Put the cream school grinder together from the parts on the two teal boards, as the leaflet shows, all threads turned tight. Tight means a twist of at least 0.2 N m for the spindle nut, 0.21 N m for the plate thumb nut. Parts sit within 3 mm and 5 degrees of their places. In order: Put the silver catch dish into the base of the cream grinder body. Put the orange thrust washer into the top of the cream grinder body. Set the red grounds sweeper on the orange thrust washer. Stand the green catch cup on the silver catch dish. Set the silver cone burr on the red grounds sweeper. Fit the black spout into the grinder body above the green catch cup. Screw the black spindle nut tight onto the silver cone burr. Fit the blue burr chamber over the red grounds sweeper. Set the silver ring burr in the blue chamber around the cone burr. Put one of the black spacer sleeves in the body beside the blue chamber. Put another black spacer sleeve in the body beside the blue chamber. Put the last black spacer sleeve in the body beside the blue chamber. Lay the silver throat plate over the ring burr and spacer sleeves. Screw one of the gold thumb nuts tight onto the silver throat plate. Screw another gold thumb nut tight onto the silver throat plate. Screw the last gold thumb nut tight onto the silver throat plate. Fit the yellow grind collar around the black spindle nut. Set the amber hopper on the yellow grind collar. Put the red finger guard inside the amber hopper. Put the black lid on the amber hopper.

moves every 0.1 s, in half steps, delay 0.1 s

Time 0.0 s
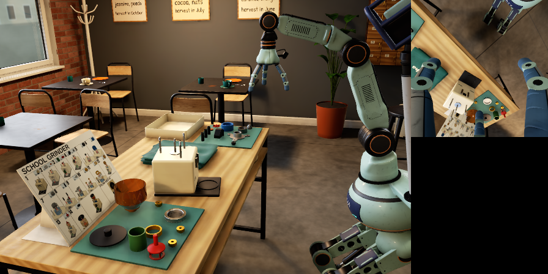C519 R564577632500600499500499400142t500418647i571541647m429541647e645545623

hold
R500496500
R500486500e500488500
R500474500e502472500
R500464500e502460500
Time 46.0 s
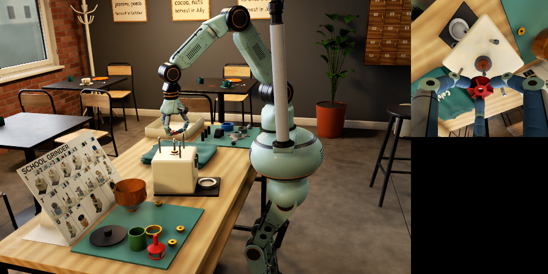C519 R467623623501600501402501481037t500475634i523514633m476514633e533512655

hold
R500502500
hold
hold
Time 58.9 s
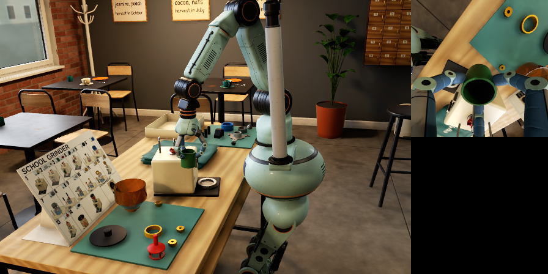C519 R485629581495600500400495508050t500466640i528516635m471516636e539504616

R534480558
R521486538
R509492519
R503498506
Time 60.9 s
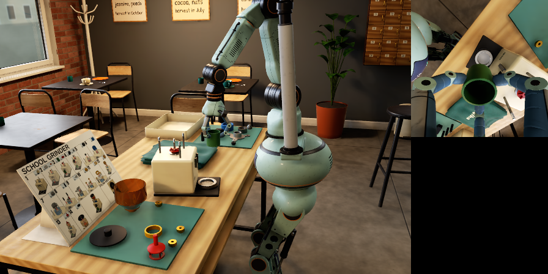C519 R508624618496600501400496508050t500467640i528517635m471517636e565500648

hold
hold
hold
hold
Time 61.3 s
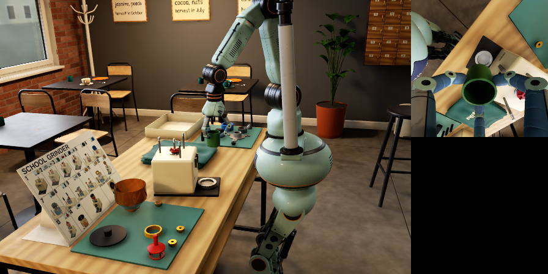C519 R508624618496600501400496508050t500467640i528517635m471517636e565500647

hold
hold
R500516500
R500538500t500511495i486494495m516494493
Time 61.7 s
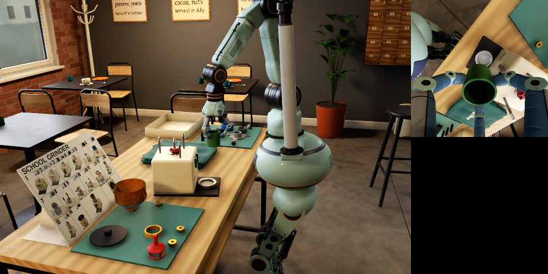C519 R508625618496600501400496508050t500467640i528517635m471517636e564500647

R498564498
R498584498
R500594500
R502590500
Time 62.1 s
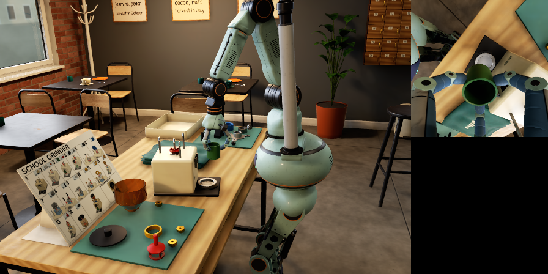C519 R508643618496600501400496508050t500468639i528517636m472518636e549505640

R502570500
R502548500
R500520500i484494494
R500506500
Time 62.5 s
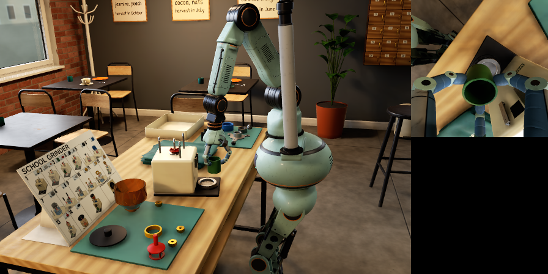C519 R508654618496600501400496508050t500468639i528517636m472518636e539510635

hold
hold
R494508501
R486520500
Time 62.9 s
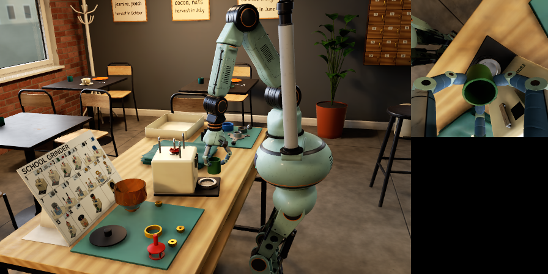C519 R508655618496600501400496508050t500468639i528518636m472518636e538511635

R474530501
R466534502
R470532502
R480530503498500500500
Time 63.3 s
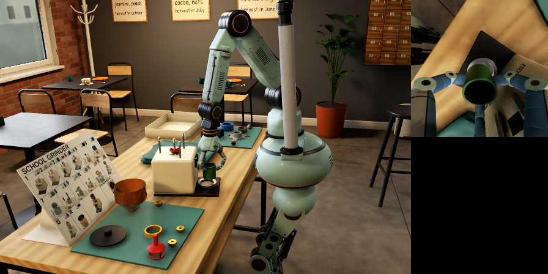C519 R502662618496600501400496508050t500468639i528518636m472518636e530517633

R490526501
R498522500500500500500
R500518500
R500516498
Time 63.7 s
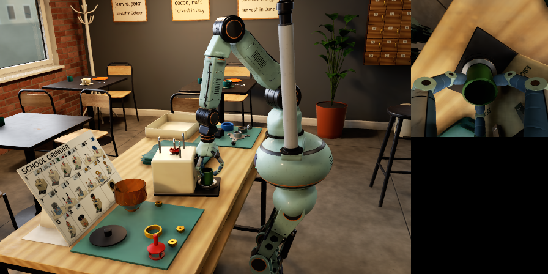C519 R500667618496600500400496508050t500468639i528518636m472518636e525521631

hold
R500502500
hold
hold
R500500500t500508497i488495495m512494495
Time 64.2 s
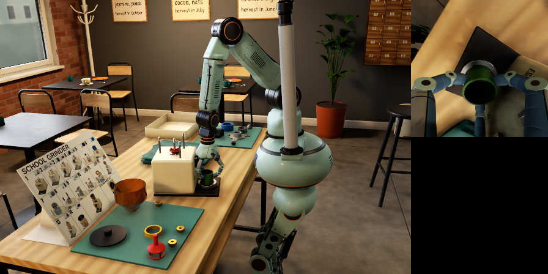C519 R500668618496600500400496508052t500467640i529518637m471518637e524522631

Rt500503499i496498499m504498499
Rt500499501i501500501m499500501
Rt500496504i502502505m498502505
Rt500496505i504502507m497502507
Rt500495504i505503507m495503507
Rt500496501i504501503m496501503
Rm498500500
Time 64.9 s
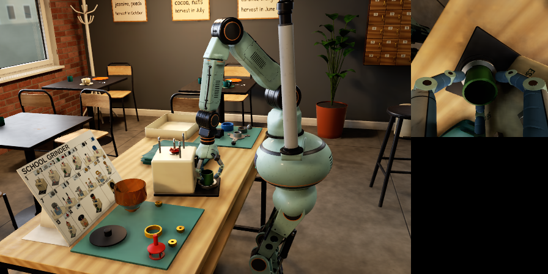C519 R500668618496600500400496508063t500461644i534521644m465521644e524522631

Rt500499499
Rt500499499
R502498500t500499500m499500500
R502486500
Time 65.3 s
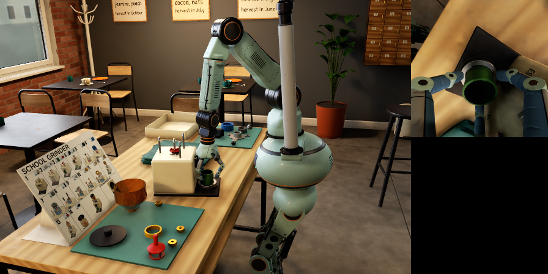C519 R500668618496600500400496508064t500460643i535521644m465521643e524522631

R504470499t500499500
R510452501
R516440500t500502497i496497493m505497493
R527436503t500508493i492495489m509495489
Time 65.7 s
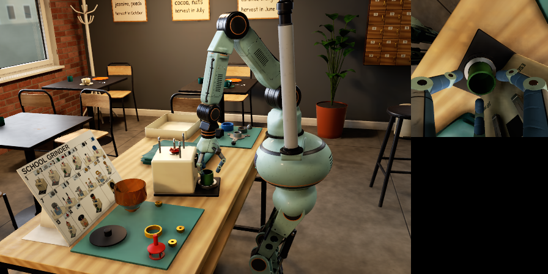C519 R502660618496600500400496508065t500459643i535520644m465520643e530517633

R532436514t500509490i497498494m504498494
R524444543t500503495i497498495m503498495
R514454573500498498500i498499498m501499498
R504466594500496498500t500499500
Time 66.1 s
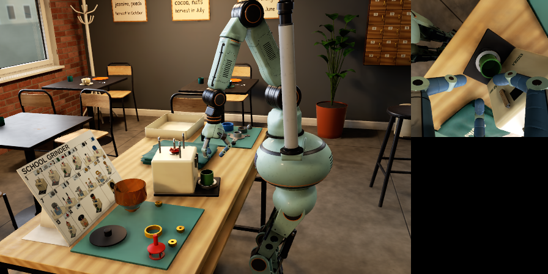C519 R508646627496600500400496508049t500466635i528516634m472516634e547506643

R497474603502494500500t500501498
R500482607502494500500t500503499i499499499m501499499
R504490606502492500500t500505498i494496497m506497497
R508496610504488497500t500501500i498499499m502499499
